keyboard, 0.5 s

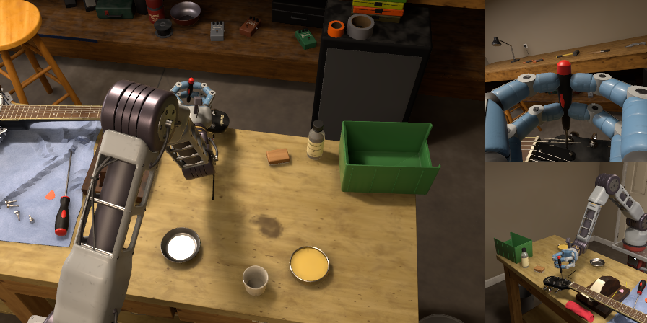R -164 1009 1037, -13 -3 99, 97 20 14, 9, tips 19 -13 130, 18 12 130, -18 9 131, -18 -11 131. Base. Camera 1194, -2 79 61, 100 2 0

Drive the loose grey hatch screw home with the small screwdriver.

> a4 r2 s3 i8 q40 x9
